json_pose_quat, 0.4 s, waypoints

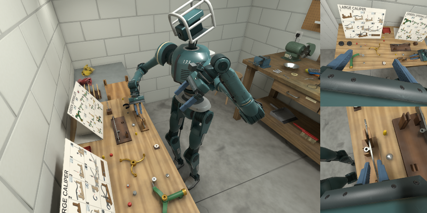R 366 -154 87, 15 51 -85, 96 -28 0, 20. L 420 337 480, 60 -35 -72, -51 -86 0, 110. Base. Camera 850 793 896, -47 -66 -58, -80 60 -2
{"right": {"position": [0.366, -0.154, 0.087], "rotation": [0.163, -0.769, -0.578, -0.221], "gripper": 0.020}, "left": {"position": [0.420, 0.337, 0.480], "rotation": [0.097, 0.894, -0.243, 0.364], "gripper": 0.110}, "base": [0.000, 0.000, 0.000]}

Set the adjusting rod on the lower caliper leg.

{"right": {"position": [0.364, -0.157, 0.097]}}
